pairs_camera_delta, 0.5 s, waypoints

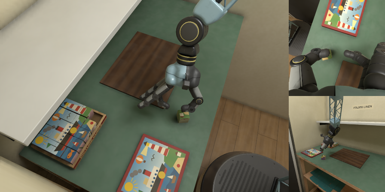R 110 47 730, -12 88 47, -99 -16 5, 40, tips 0 -32 158, 30 122 160, 0 30 160, -30 123 158. Camera 738, 1 -54 -84

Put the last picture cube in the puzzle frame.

position x=+43 y=+15 z=+35 rotation rx=-9.4 ry=-8.4 rz=-13.1 grip=-1 thumb thumb_x=+0 thumb_y=+1 thumb_z=+0 index index_x=+0 index_y=+4 index_z=-3 middle middle_x=+0 middle_y=-1 middle_z=+0 ring ring_x=+0 ring_y=+1 ring_z=+0
